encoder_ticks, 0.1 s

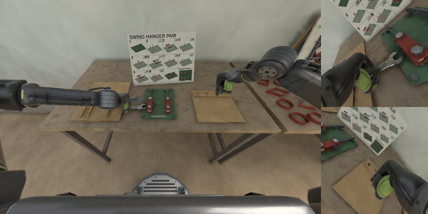R joints 83 69 -69 118 73 -74 35, 470 -270 120, -1 -1 -100, 97 24 -1, 0, tips 21 44 80, 17 47 124, 6 44 75, -10 40 66, -22 38 60. L joints 103 47 -120 122 43 -65 94, 480 178 -3, 5 1 -100, -100 -5 -5, 3, tips 17 -33 106, 18 -59 108, 7 -43 65, -10 -41 58, -21 -40 53. Torso joints 328. Base. Head 0 50. Camera 99 -1 463, 64 0 -77, 0 -100 0
2987,2830,1267,3389,2881,1203,2448,0,21,44,80,17,47,124,6,44,75,-10,40,66,-22,38,60,3222,2586,680,3436,2536,1314,3118,3,17,-33,106,18,-59,108,7,-43,65,-10,-41,58,-21,-40,53,328,0,0,2048,2047,2616

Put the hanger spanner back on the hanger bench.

2987,2830,1267,3390,2881,1203,2448,0,21,44,80,17,47,125,6,43,75,-10,40,66,-22,38,60,3230,2587,685,3439,2548,1309,3112,0,20,-50,96,22,-41,97,7,-45,63,-10,-42,56,-21,-40,52,328,0,0,2048,2047,2616
